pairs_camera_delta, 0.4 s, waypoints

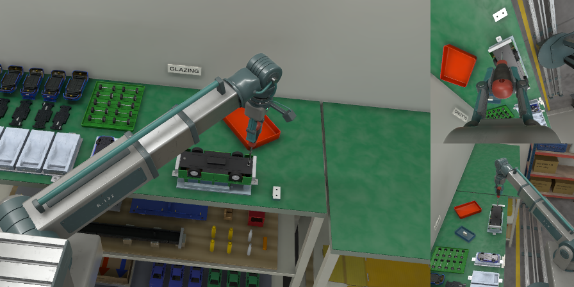R 111 -31 1526, -5 66 75, -48 64 -60, 28. Base. Camera 1337, 5 -67 -74

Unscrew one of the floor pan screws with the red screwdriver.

position x=+1 y=+0 z=+2 rotation rx=+2.4 ry=-29.9 rz=-33.4 grip=-5
